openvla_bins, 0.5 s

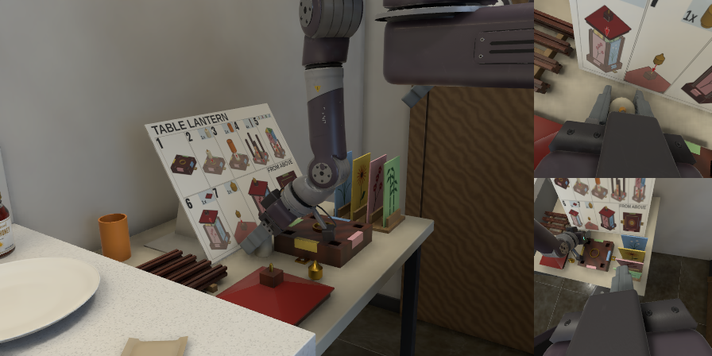R 306 -167 966, -63 69 36, 26 -25 93, 0. L -26 129 918, -62 64 45, 42 -22 88, 41. Base. Camera 387, -3 -97 -26

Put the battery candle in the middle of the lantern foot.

128 128 128 128 128 128 1 127 120 126 128 128 128 71 128 128 128
